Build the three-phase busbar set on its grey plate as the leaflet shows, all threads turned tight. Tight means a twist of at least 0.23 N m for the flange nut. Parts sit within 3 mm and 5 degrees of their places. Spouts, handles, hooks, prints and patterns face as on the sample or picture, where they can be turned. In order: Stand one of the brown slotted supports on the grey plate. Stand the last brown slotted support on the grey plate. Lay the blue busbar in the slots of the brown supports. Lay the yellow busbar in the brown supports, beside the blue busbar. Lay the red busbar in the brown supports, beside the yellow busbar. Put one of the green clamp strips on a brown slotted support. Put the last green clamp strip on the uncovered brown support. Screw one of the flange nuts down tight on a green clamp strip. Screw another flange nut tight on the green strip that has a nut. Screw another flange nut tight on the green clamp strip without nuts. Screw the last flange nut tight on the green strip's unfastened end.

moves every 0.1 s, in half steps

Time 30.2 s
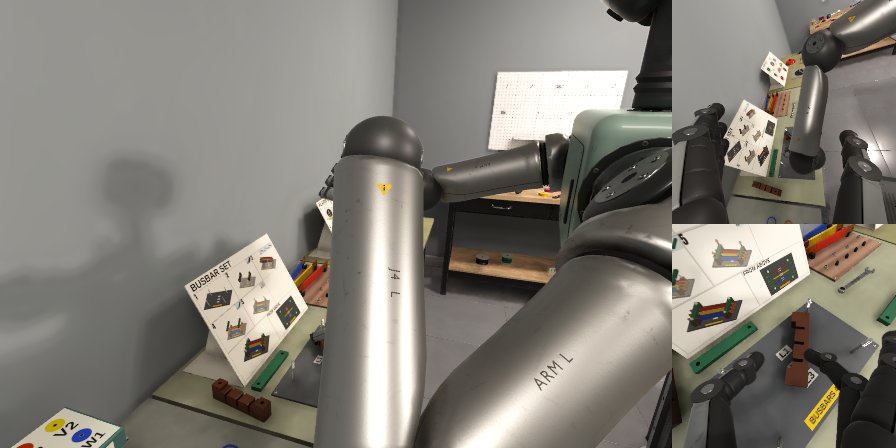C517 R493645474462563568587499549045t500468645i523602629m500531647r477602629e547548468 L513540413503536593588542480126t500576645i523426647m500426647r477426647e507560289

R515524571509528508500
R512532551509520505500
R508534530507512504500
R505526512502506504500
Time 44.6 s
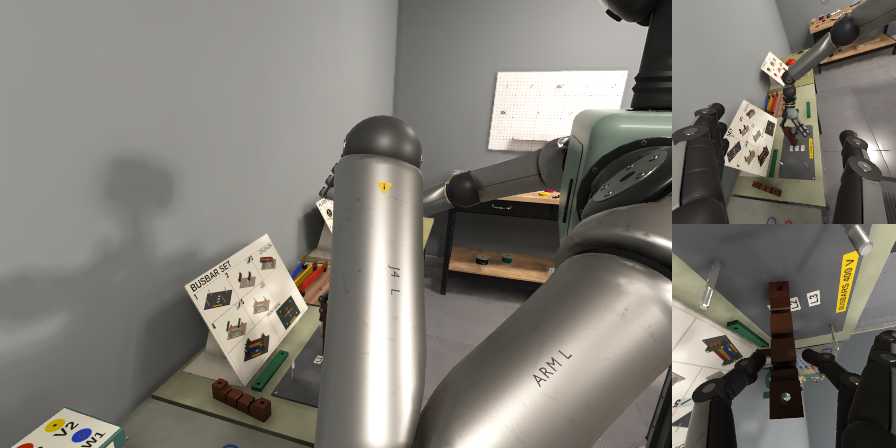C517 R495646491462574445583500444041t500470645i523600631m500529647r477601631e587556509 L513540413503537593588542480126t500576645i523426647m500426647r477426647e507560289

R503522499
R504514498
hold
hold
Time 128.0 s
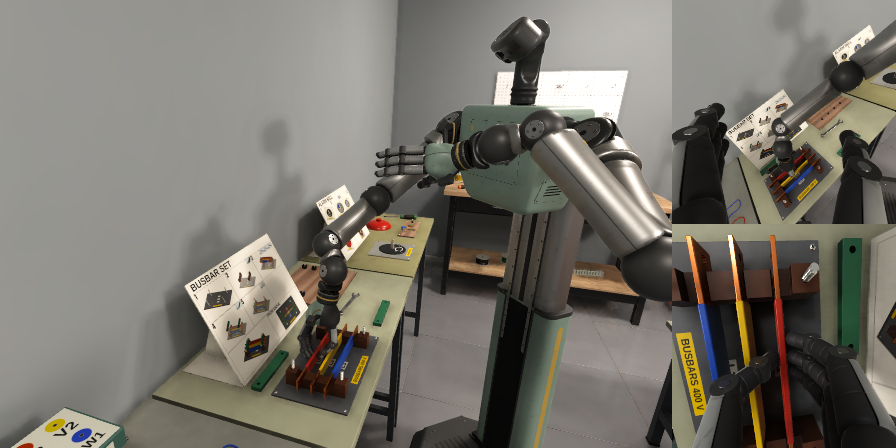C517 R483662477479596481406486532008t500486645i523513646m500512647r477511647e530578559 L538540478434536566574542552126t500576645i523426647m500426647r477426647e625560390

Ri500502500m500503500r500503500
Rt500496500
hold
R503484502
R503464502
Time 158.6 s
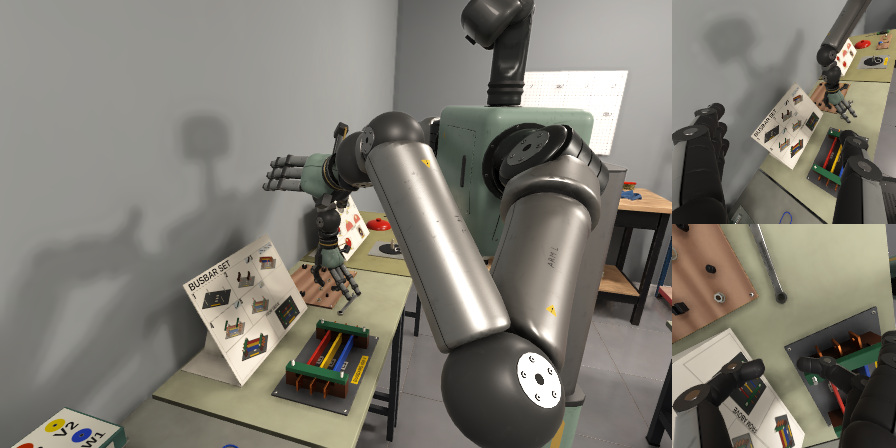C517 R491645537500600498579499439031t500471628i523602629m500521631r477603629e529530583 L485540435460537584588542523126t500576645i523426647m500426647r477426647e537560322

R507498585501462503500t500506501e560498532
R507498585502462501500t500503500m500498499e555506525
R507498587500462500500t500504498i500498502m500494497r500498502e548498521
R506500586500464500500t500502500i500501500m500500499r500499500
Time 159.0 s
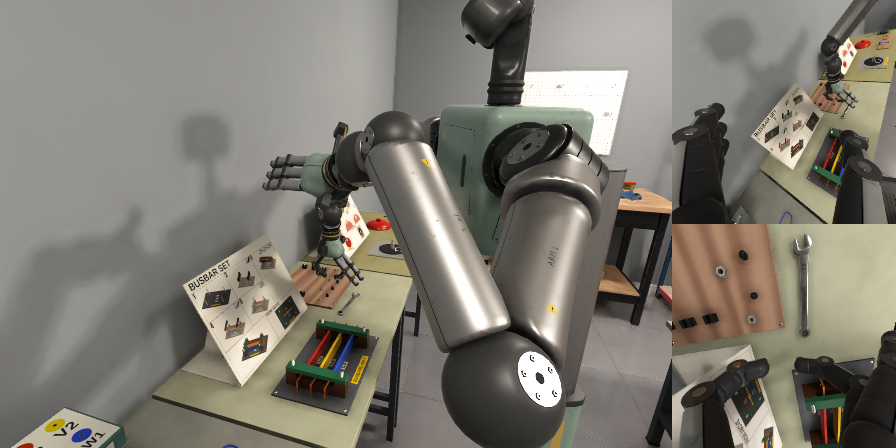C517 R492645556500600498593500463023t500476628i523602630m500517629r477602630e542529589 L485540435460537584588542523126t500576645i523426647m500426647r477426647e537560322

R505500584502464501500t500501500m500499500
R507498585502462501500t500504499i500497502m500496499r500499501
R508498586500462500500t500502500i500500499m500502501r500504496
R507498587502464501500r500504496
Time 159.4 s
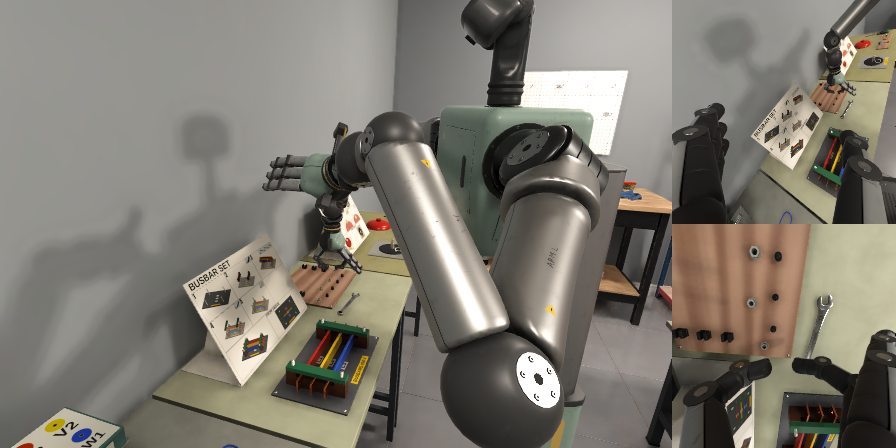C517 R493645575500600498599500489020t500478628i523598633m500517629r477600632e550529592 L485540435460537584588542523126t500576645i523426647m500426647r477426647e537560322

R506498586501462503500i500504496
R507498585499462502500m500502501r500504496
R507498585500462500500r500504496
R507498585502462501500r500504496
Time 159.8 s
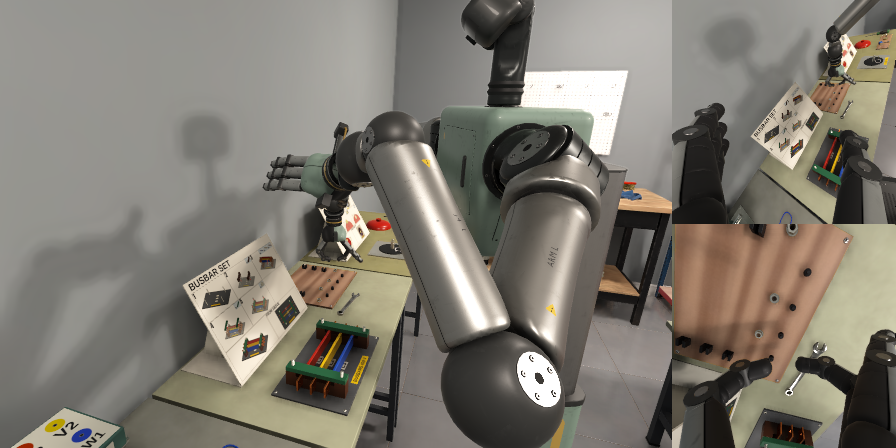C517 R494645594500600498598501517023t500478629i523598633m500520630r477599632e554529593 L485540435460537584588542523126t500576645i523426647m500426647r477426647e537560322

R506498586502462501500i500504496
R507500585502464501500
R505504584502464501500
R505510584502464501500r500504496
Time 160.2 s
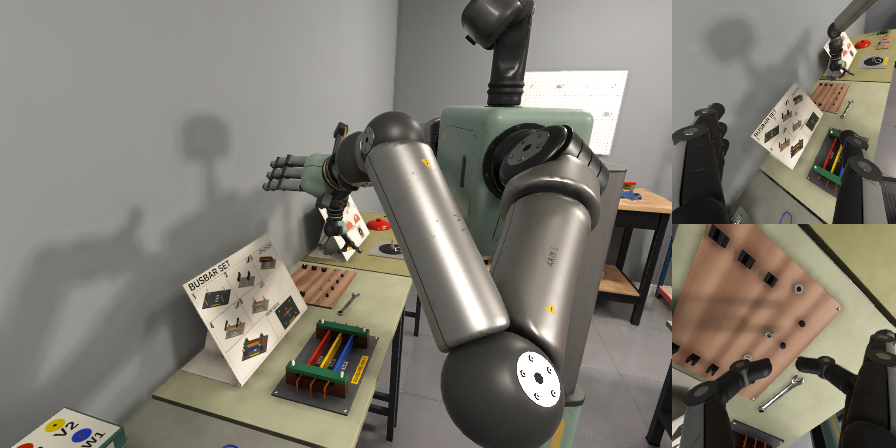C517 R495646613500600499590501544023t500478629i523598633m500520630r477599633e553530592 L485540435460537584588542523126t500576645i523426647m500426647r477426647e537560322

R506522582502464501500i500504496
R505534575502466501500
R505550563503470499500
R504558546502478501500r500504496
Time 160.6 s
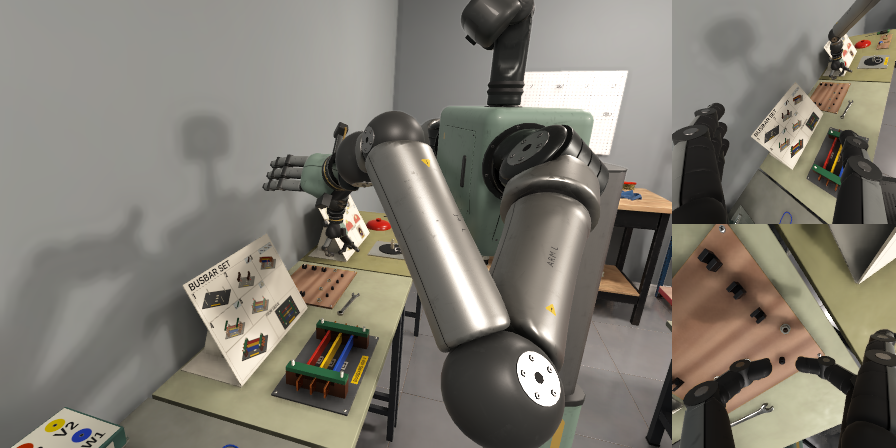C517 R495656628500600499577501563023t500478629i523597634m500520630r477598633e542535589 L485540435460537584588542523126t500576645i523426647m500426647r477426647e537560322

R504556525502488501500
R505546512502494501500i500504496
R503532502
R503518499r500504496
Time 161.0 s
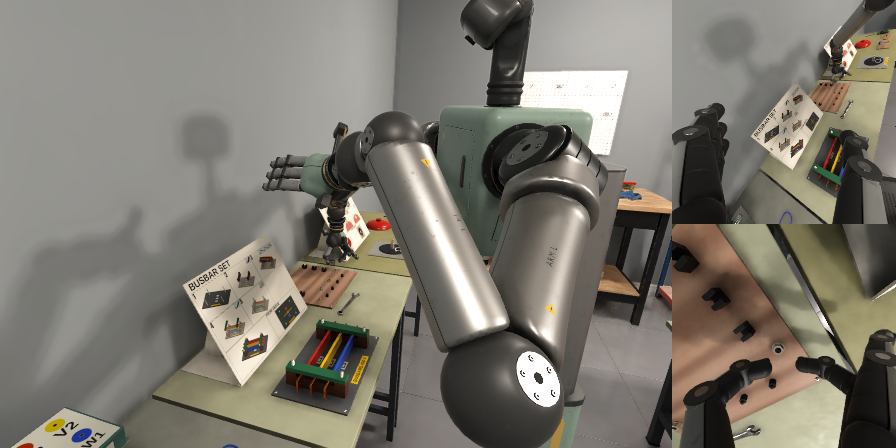C517 R496666631500600499575501566023t500478629i523597634m500520630r477598633e536545584 L485540435460537584588542523126t500576645i523426647m500426647r477426647e537560322

R501506498
Ri500504497
hold
Rr500504496
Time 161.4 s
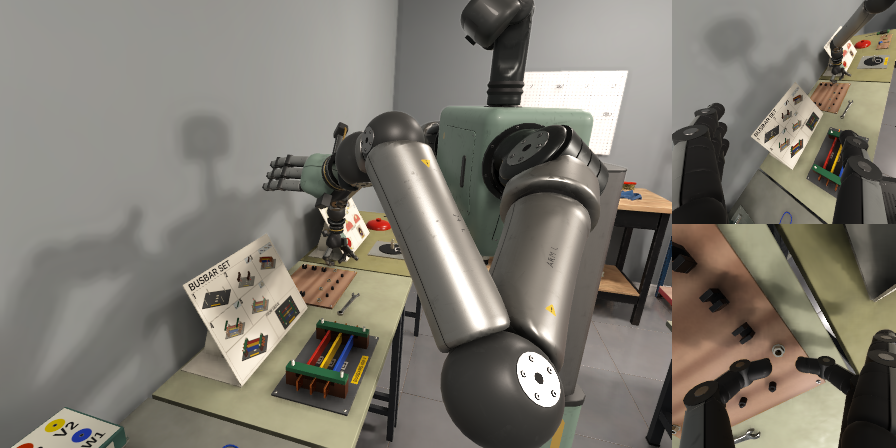C517 R496666631500600499575501566023t500478629i523599633m500520630r477598633e536546584 L485540435460537584588542523126t500576645i523426647m500426647r477426647e537560322

Ri500504496
hold
Ri500504497
Rr500504496
R502496497
hold
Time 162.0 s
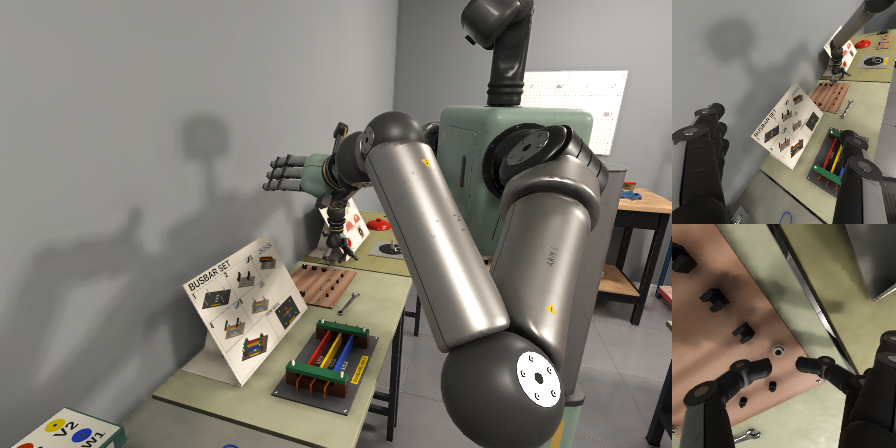C517 R496666631500600499575501566023t500478629i523602629m500520630r477597634e536546584 L485540435460537584588542523126t500576645i523426647m500426647r477426647e537560322

R502496497
hold
Rr500504497
hold
R502500497
R500504496r500504496
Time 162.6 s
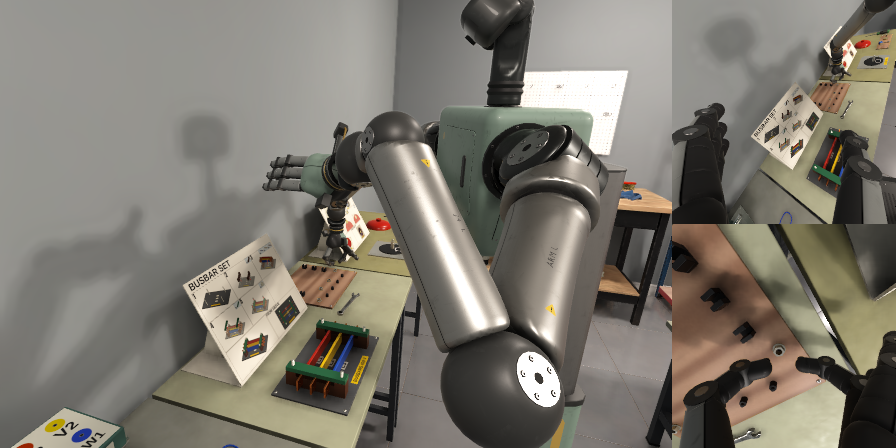C517 R496666630500600499575501566023t500478629i523603629m500520630r477599632e536546584 L485540435460537584588542523126t500576645i523426647m500426647r477426647e537560322

R499506495
R499508495r500504497
R500508496
R500508496
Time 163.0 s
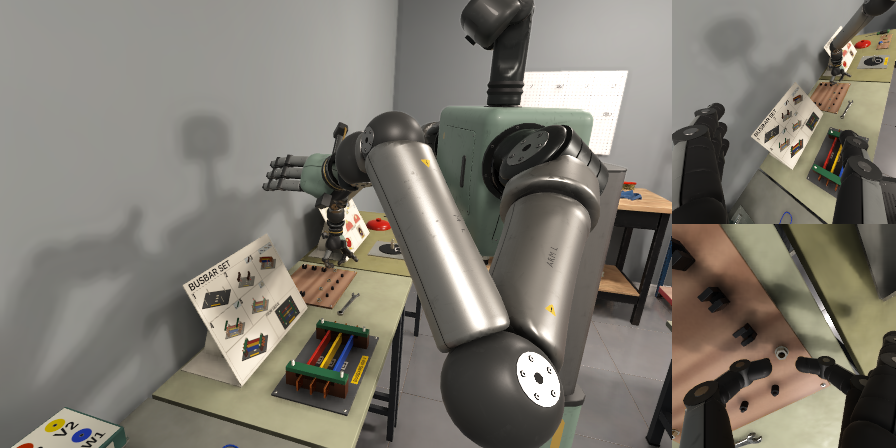C517 R495669630500600499575501566023t500478629i523603629m500520630r477601630e535548582 L485540435460537584588542523126t500576645i523426647m500426647r477426647e537560322

R499508495503500499500r500501499
R499508495
R502508497
R504508498
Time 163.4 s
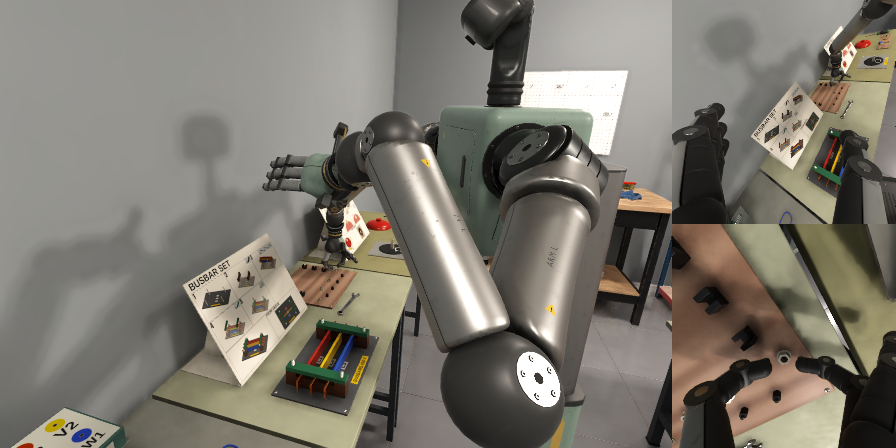C517 R495671629500600500575500566023t500478629i523603629m500520630r477602629e534550581 L485540435460537584588542523126t500576645i523426647m500426647r477426647e537560322

R501508498
R501506498
R504504498
R504502498
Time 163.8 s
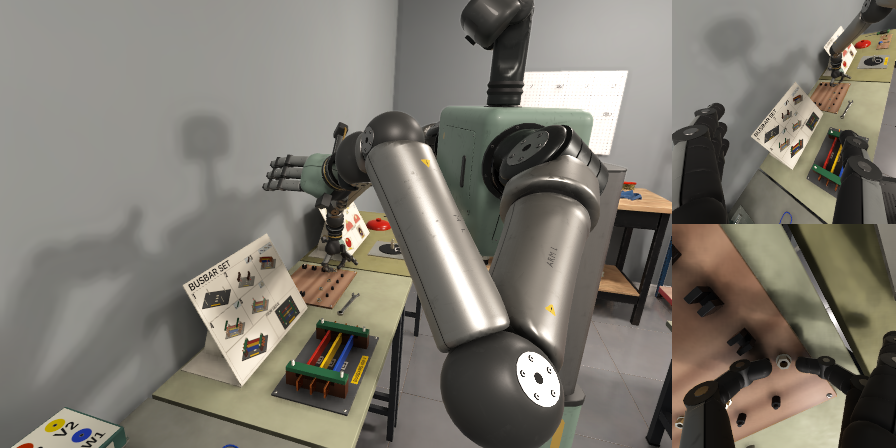C517 R495673629500600500575500566023t500478629i523603629m500520630r477602629e533552580 L485540435460537584588542523126t500576645i523426647m500426647r477426647e537560322

R501502498
hold
R502502497
R504502498
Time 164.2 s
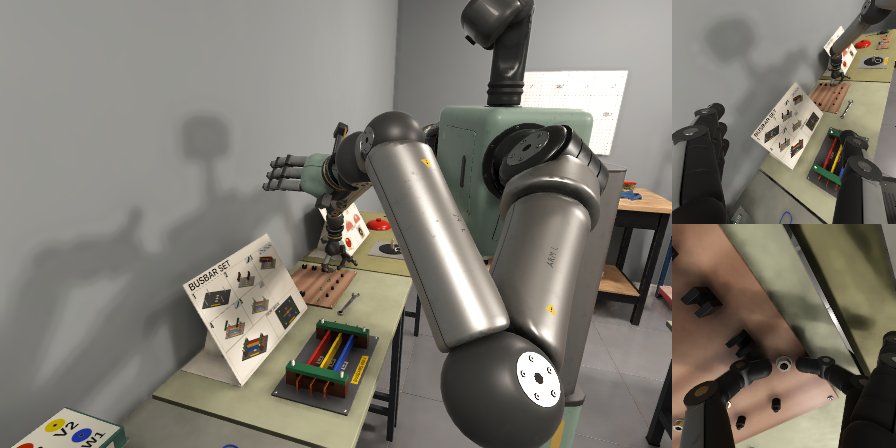C517 R494674629500600500575500566023t500479628i523603629m500520630r477602629e533554579 L485540435460537584588542523126t500576645i523426647m500426647r477426647e537560322

R503496499
Rt500500501
hold
hold
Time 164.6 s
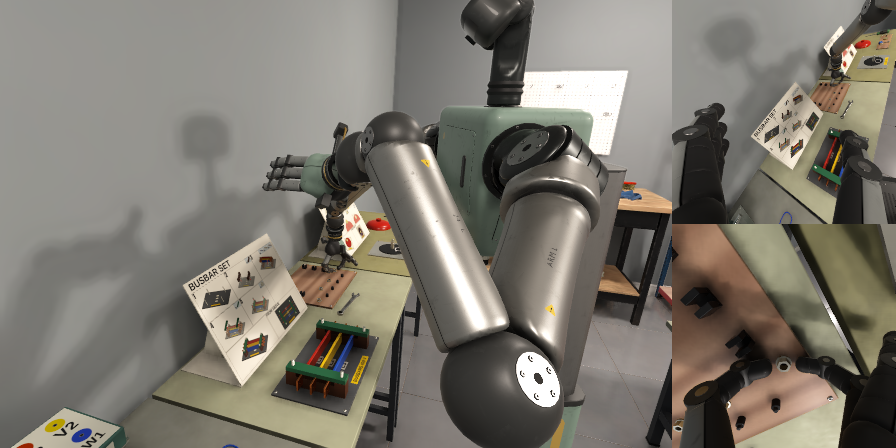C517 R494674630500600500575500566023t500479629i523603629m500520630r477602629e533554579 L485540435460537584588542523126t500576645i523426647m500426647r477426647e537560322

hold
R502498497
Rt500501500m500499500
R504498498t500504500m500496500
Rt500505500m500495500
Rm500495500
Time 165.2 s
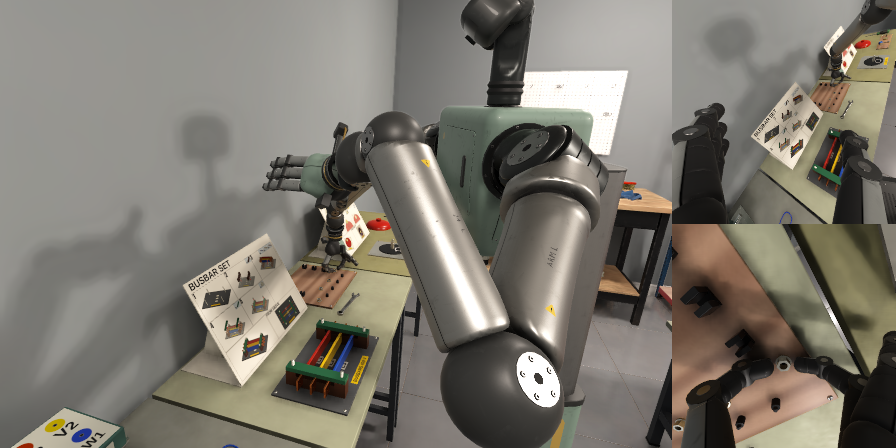C517 R495674630500600500575500566018t500481629i523603629m500517631r477602629e533553580 L485540435460537584588542523126t500576645i523426647m500426647r477426647e537560322

Rt500504500m500495500
Rm500495500
Rt500503500m500495500
Rt500499499i500499501m500498498
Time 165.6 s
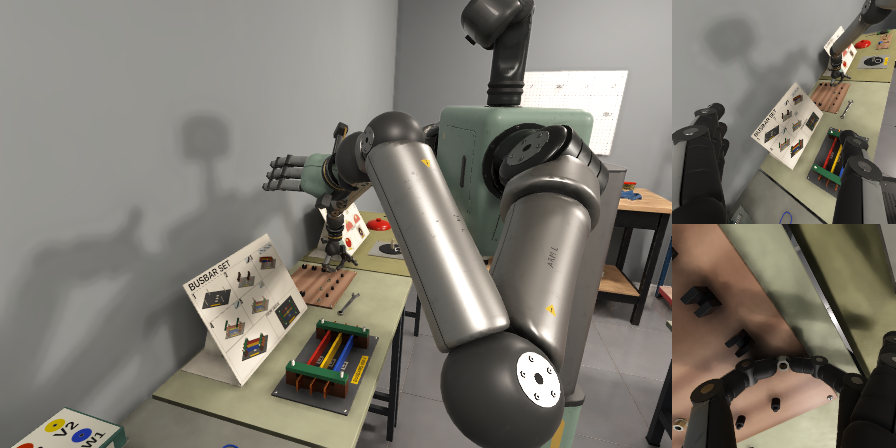C517 R495674630500600500575500566011t500484629i523603629m500513631r477602629e533553580 L485540435460537584588542523126t500576645i523426647m500426647r477426647e537560322

Rt500501498i500495504m500496497r500496503
Rt500503497i500494505m500493495r500494505
Ri500494505r500494505
Rt500505498i500494505m500492497r500494505
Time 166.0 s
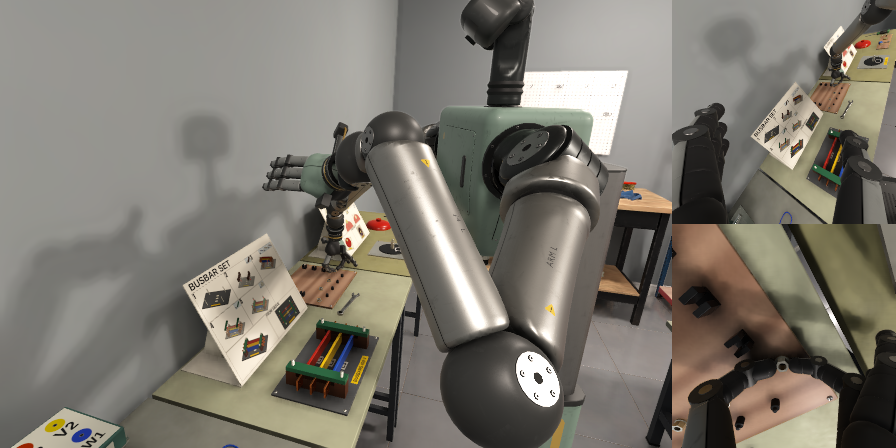C517 R495674630500600500575500566011t500483628i523598633m500512630r477598633e533553579 L485540435460537584588542523126t500576645i523426647m500426647r477426647e537560322

Ri500494505r500494505
Ri500493505r500493505
Ri500493504m500492496r500493504
Ri500493504r500495503
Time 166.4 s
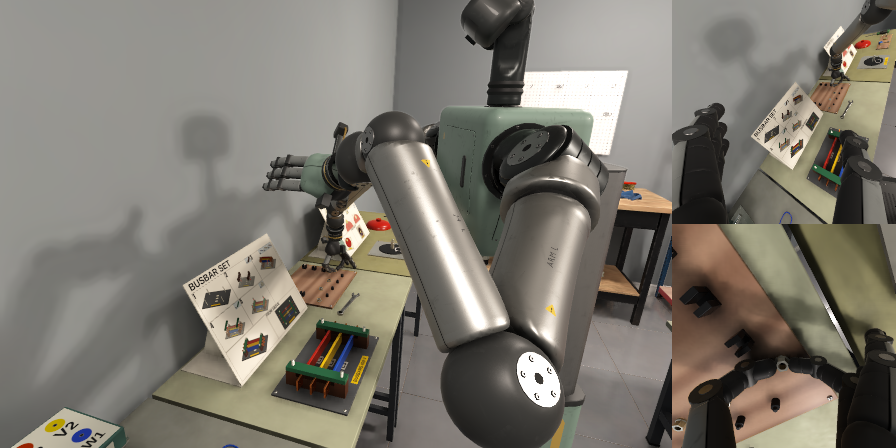C517 R495674630500600500575500566011t500483629i523590639m500512631r477590639e533553579 L485540435460537584588542523126t500576645i523426647m500426647r477426647e537560322

Ri500493504r500494504
R502498497i500493504r500493504
hold
Ri500493503r500497502
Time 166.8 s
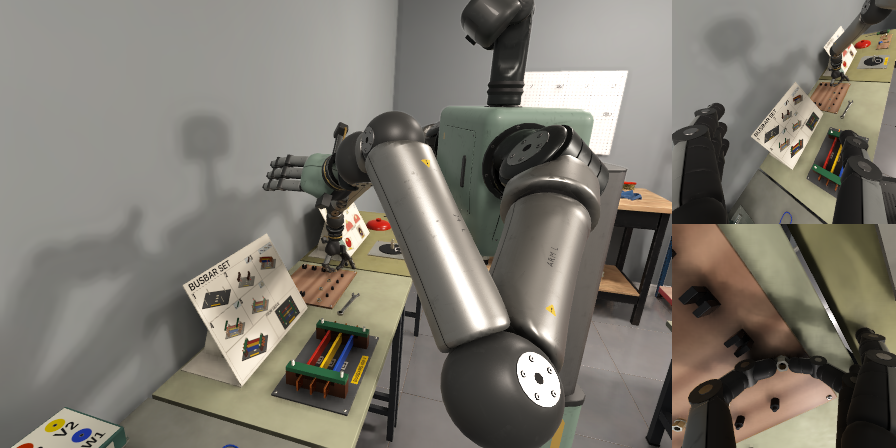C517 R495674630501600501575499566011t500483629i523584642m500512631r477585642e533553580 L485540435460537584588542523126t500576645i523426647m500426647r477426647e537560322

R500500496i500494503r500497502
hold
Ri500495503r500499500
R502494497
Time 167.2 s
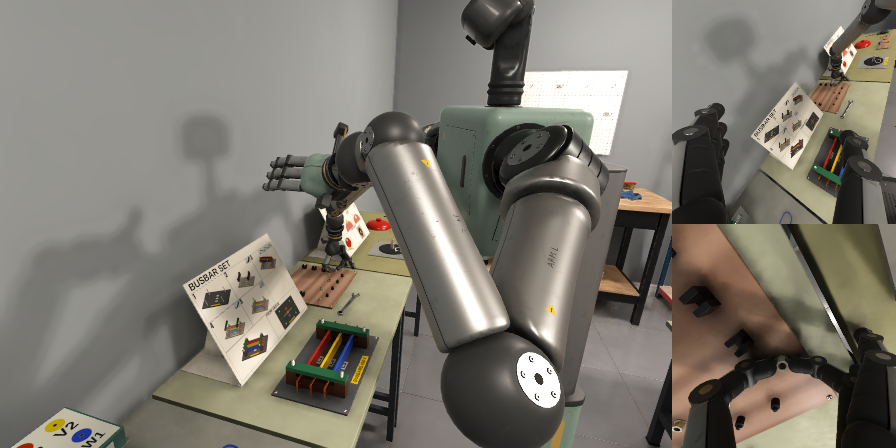C517 R495674630501600501575499566011t500483629i523583643m500512631r477585642e533553579 L485540435460537584588542523126t500576645i523426647m500426647r477426647e537560322

R502480497
R502460497r500496502
R504438498
R506424490499498502500
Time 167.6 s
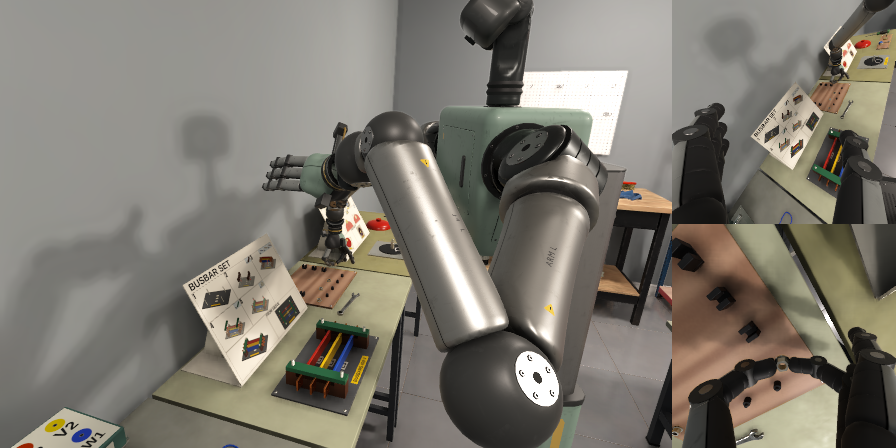C517 R495664629500600501575500566011t500483629i523578645m500512631r477582644e536545584 L485540435460537584588542523126t500576645i523426647m500426647r477426647e537560322

R508424474498494499500r500497501e542444531
R512430456498488499500e552448530
R516444433498480499500e558454527
R517458415498476499500r500498501
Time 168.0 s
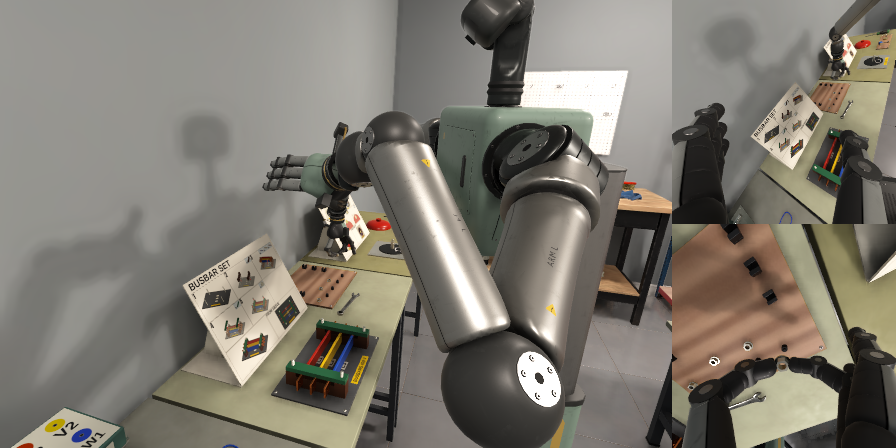C517 R497651618500600500567500575011t500483629i523578645m500512631r477579645e548532591 L485540435460537584588542523126t500576645i523426647m500426647r477426647e537560322

R517470402498472499500
R521482395498470499500
R521490392498470499500
R521496392497470501500
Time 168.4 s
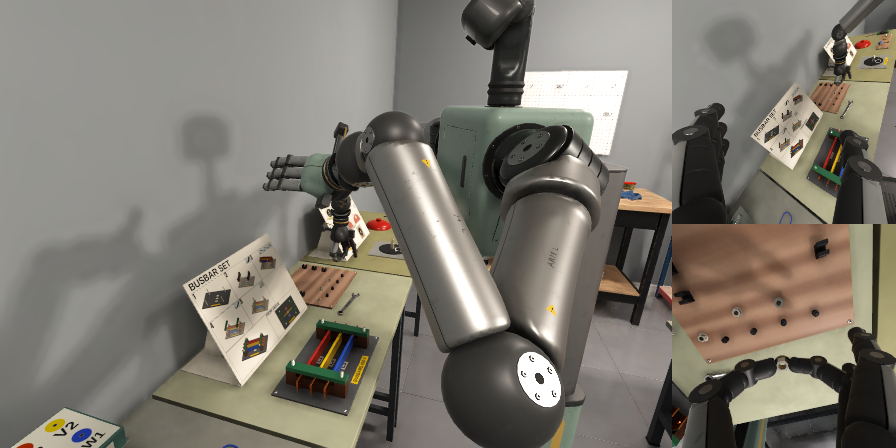C517 R501647596500600501548500587011t500483629i523578645m500512631r477577645e559529594 L485540435460537584588542523126t500576645i523426647m500426647r477426647e537560322

R522498390497470501500
R521498392498470499500
R521498392498470499500
R520500394498470499500
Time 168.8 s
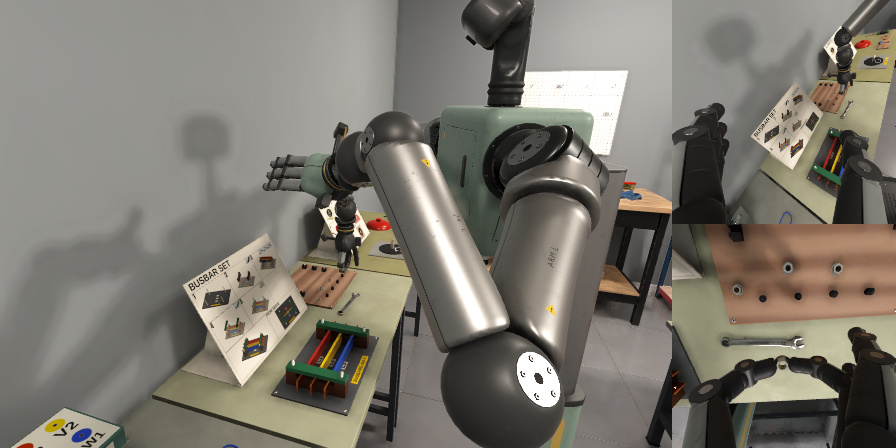C517 R505647573500600500527500596011t500483629i523578645m500512631r477577645e560529594 L485540435460537584588542523126t500576645i523426647m500426647r477426647e537560322

R520498394500470500500
R520498394499470502500
R520498394497470501500e455504490
R520498394498470499500
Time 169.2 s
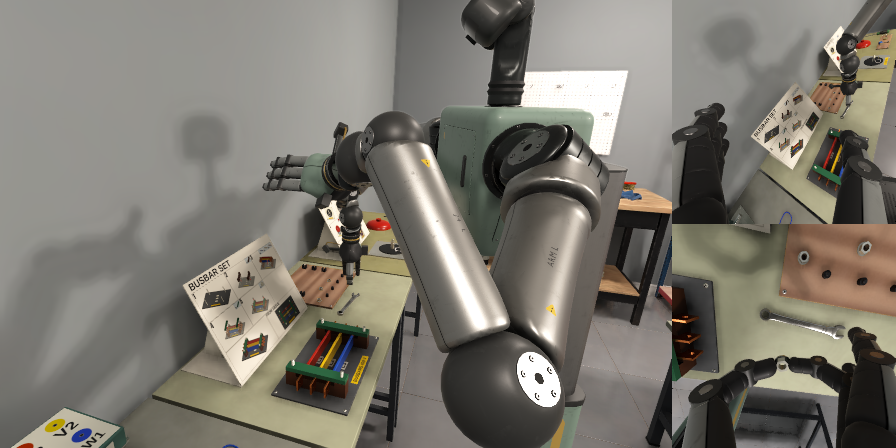C517 R509647550499600500505500600011t500483629i523578645m500512631r477577645e554531593 L485540435460537584588542523126t500576645i523426647m500426647r477426647e537560322

R519498395500470500500
R522500393498468499500
R521498395498470499500
R520498394500470500500e405520452
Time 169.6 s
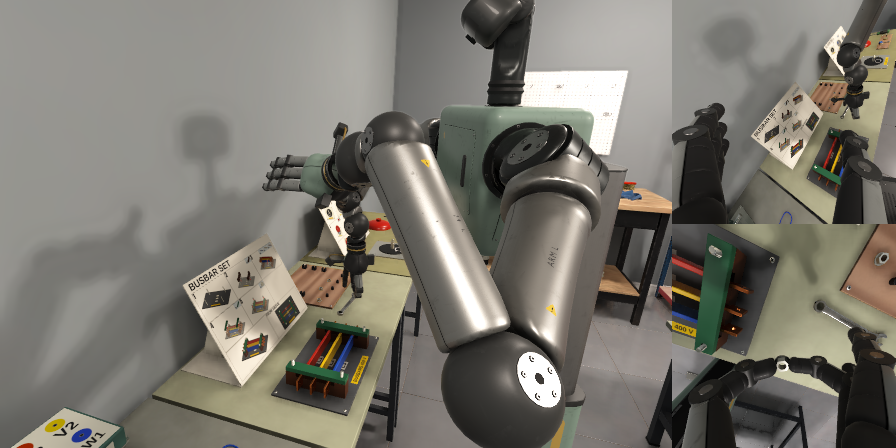C517 R513647527500600500482500598011t500483629i523578645m500512631r477577645e538534587 L485540435460537584588542523126t500576645i523426647m500426647r477426647e537560322

R520500394499470502500e399518442
R518504400499470502500e405526432
R519508407498472499500
R518514420498478499500
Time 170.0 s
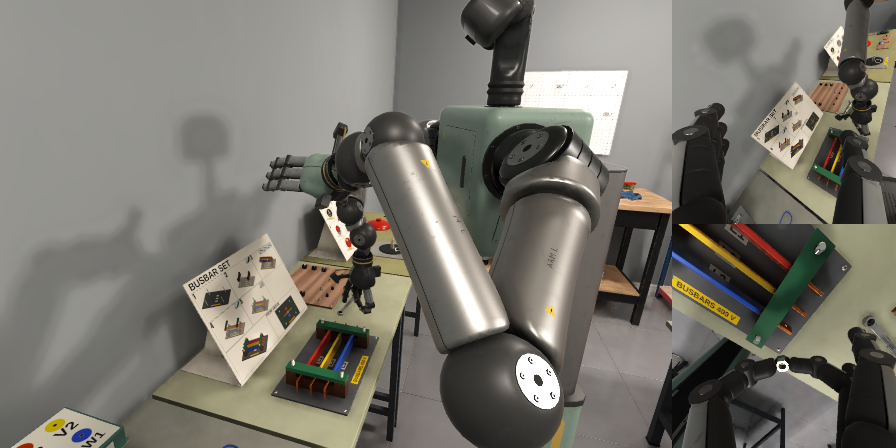C517 R517648506500600499461501592011t500483629i523578645m500512631r477577645e518540574 L485540434460537584588542523126t500576645i523426647m500426647r477426647e537560322

R513520441500484500500
R510522462500490500500
R503518483499494502500
R502514497
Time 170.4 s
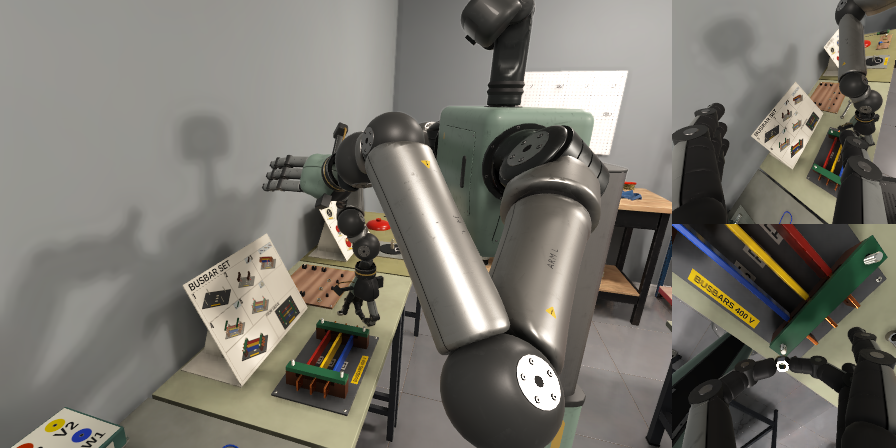C517 R518653499499600499455500589011t500483629i523578645m500512631r477577645e510545564 L485540434460536584588542523126t500576645i523426647m500426647r477426647e537560322

hold
hold
hold
hold
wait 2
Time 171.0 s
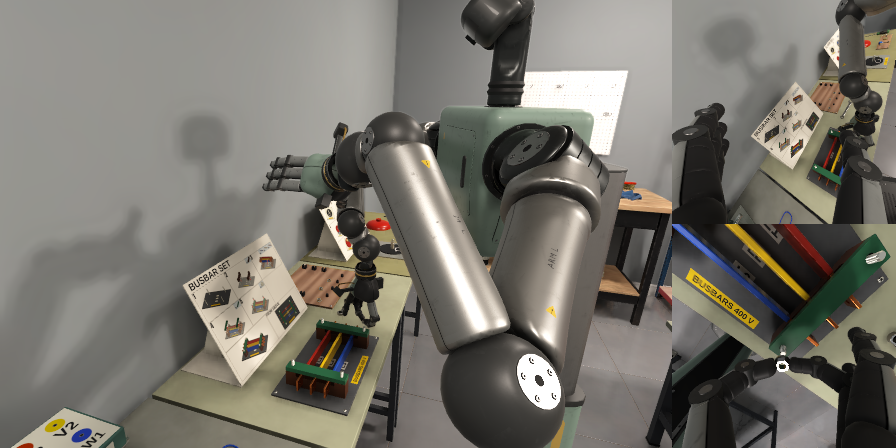C517 R518653499499600499455500589011t500483629i523578645m500512631r477577645e511546564 L485540435460537584588542523126t500576645i523426647m500426647r477426647e537560322

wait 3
R502500501
hold
R503500502
hold
R502498501
hold
